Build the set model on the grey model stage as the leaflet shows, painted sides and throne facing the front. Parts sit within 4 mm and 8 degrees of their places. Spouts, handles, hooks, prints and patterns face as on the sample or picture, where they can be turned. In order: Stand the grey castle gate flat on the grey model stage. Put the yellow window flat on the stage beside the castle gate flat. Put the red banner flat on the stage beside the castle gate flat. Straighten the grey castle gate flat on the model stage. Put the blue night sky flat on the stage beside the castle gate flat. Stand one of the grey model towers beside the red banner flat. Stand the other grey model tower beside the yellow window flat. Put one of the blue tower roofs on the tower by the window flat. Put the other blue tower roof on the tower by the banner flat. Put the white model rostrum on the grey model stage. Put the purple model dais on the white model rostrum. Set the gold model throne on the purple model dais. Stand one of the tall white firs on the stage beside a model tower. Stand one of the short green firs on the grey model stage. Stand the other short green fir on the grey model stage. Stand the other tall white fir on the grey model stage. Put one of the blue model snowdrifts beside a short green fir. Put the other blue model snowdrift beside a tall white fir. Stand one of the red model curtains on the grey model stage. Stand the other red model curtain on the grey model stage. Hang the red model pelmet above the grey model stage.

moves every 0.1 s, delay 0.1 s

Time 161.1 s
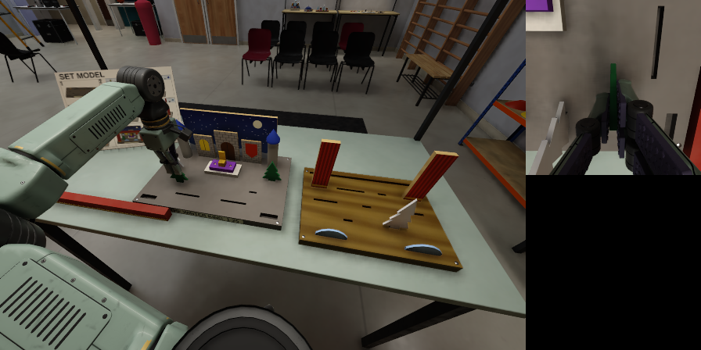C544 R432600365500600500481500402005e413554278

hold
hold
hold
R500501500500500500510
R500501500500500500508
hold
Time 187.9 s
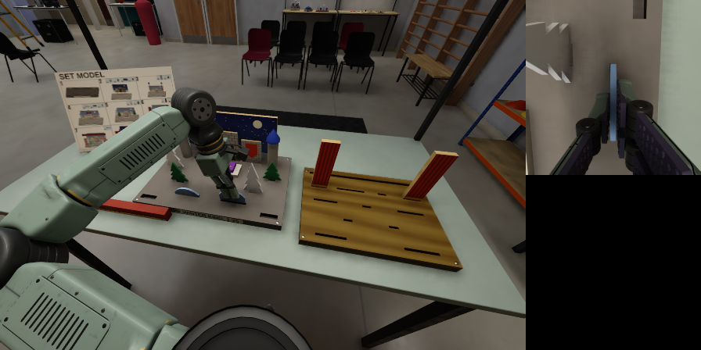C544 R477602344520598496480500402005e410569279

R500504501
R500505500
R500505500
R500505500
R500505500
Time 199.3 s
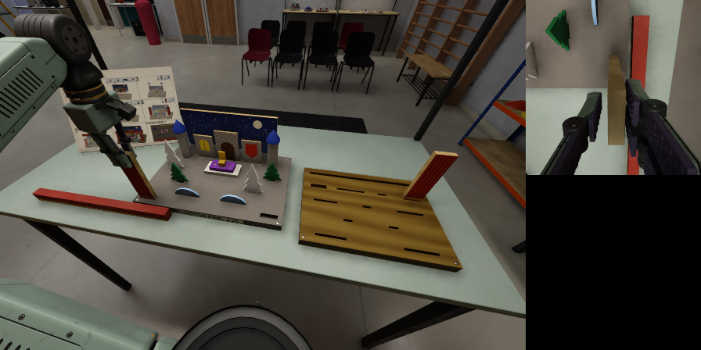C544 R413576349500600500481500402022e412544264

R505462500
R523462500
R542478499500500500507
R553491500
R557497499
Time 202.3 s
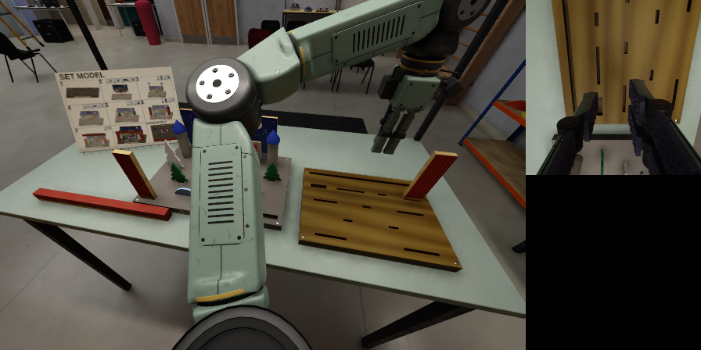C544 R570563347499600499481499402029e486531323

R557500500
R556500500
R555502500
R552508500
R547516500
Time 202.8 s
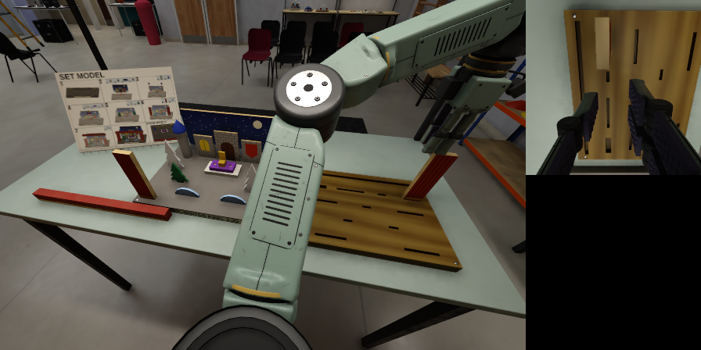C544 R599564347499600499481499402029e516532322

R529528501
R510534502
R500524502
R499509501
R500501500
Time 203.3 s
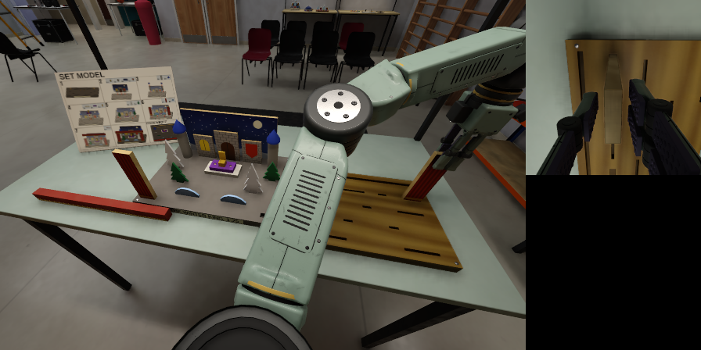C544 R610576346500600500481500402029e527539321

hold
hold
hold
R500500500500500500471
hold
hold
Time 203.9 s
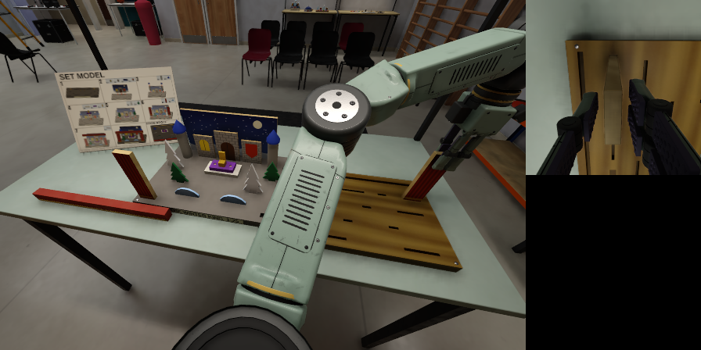C544 R610576347500600500481500402028e526539322

hold
hold
hold
hold
hold
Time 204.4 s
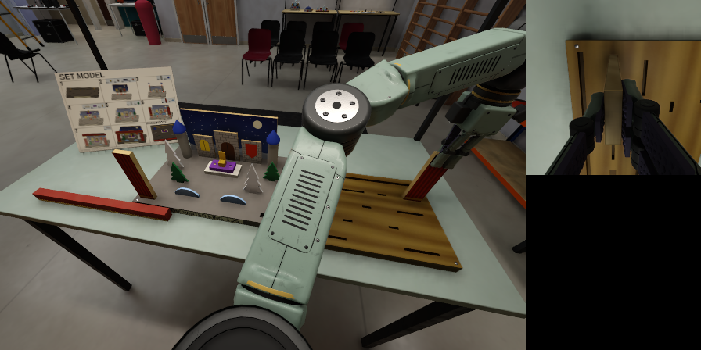C544 R610576347500600500481500402013e526539322

hold
hold
R500489500
R498478500
R488470498
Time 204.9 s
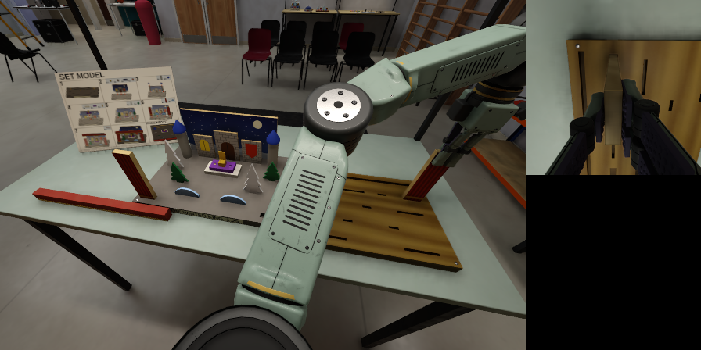C544 R610573347500600500481500402013e526538321

R475471496
R459481494
R448493493
R442500492
R441501492
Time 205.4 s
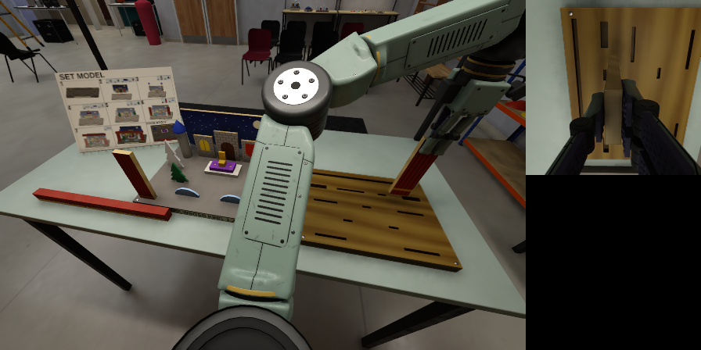C544 R592564344501600501481501402013e511531322

R443500491
R442500491
R441501491
R442501492
R442501492
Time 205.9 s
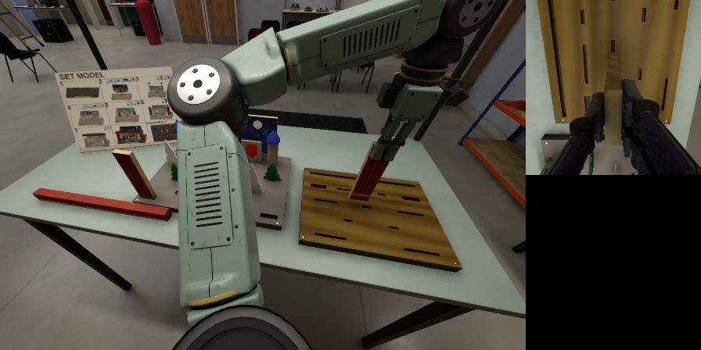C544 R562564340501600501481501402013e480530322

R442501492
R441501491
R442500492
R441500491
R441500491
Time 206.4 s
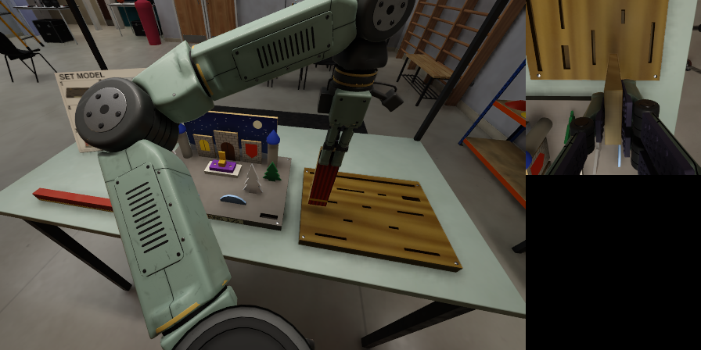C544 R532565335501600501481501402013e453534314

R442501492
R444503493e459510466
R455511494e466504465
R468518495e474508474
R483516497e485509487
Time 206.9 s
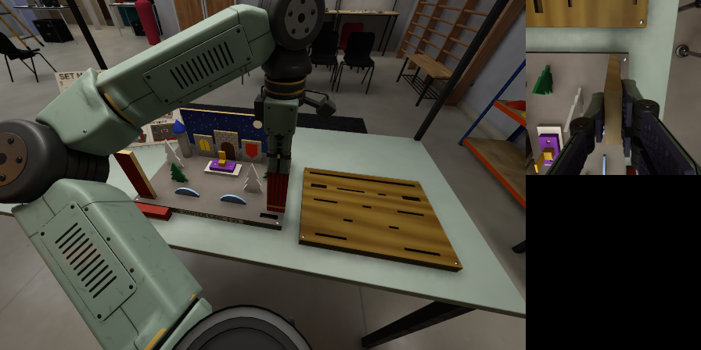C544 R506568332500600500481500402013e431540299

hold
hold
hold
hold
R499502500
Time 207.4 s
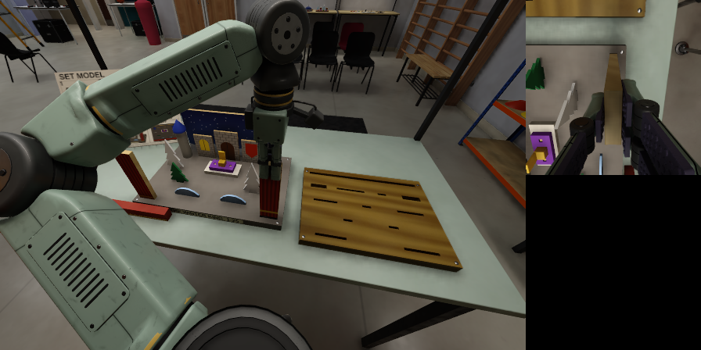C544 R503570331500600500481500402013e427542295

R499504500
R499505500
R500505500
R500505499
R500504499
